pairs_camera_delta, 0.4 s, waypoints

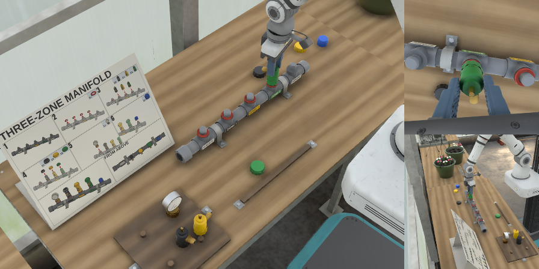R 213 -198 1539, 1 62 78, -55 66 -51, 30. Base. Camera 1228, 0 -61 -79

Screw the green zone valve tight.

position x=-1 y=-1 z=-1 rotation rx=+0.5 ry=+0.0 rz=+0.0 grip=+11 | base forward=+0 left=+0 turn_left=+0.0
